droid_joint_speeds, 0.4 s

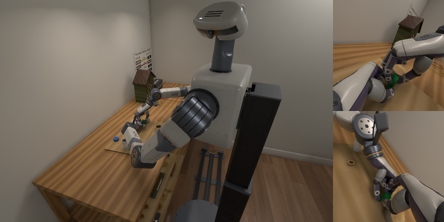R joints 42 42 -56 94 57 -54 1, 573 -160 64, -1 1 -100, 75 66 0, 13, tips 16 32 124, 24 59 125, 6 61 125, -10 42 56, -22 41 51. L joints 35 2 -47 58 77 -35 6, 575 -156 29, -28 -77 -57, -94 34 0, 7, tips 15 -32 124, 16 -62 125, 7 -45 62, -10 -43 56, -22 -42 51. Torso joints 814. Base. Camera -70 616 711, 43 -75 -50, -87 -49 -1

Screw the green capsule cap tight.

[-0.33, -0.39, 0.30, 0.25, -1.37, -0.88, 1.74, 1.00, 0.000, 0.000, 0.000, 0.000, 0.000, 0.000, 0.000, 0.000, 0.000, 0.000, 0.000, 0.000, 0.000, 0.000, 0.000, 0.00, 0.00, 0.00, 0.00, 0.00, 0.00, 0.00, 1.00, 0.002, 0.011, 0.003, -0.001, -0.013, 0.004, 0.000, 0.000, 0.000, 0.000, 0.000, 0.000, 0.000, 0.000, 0.000, 0.000, 0.000, 0.000, 0.000]
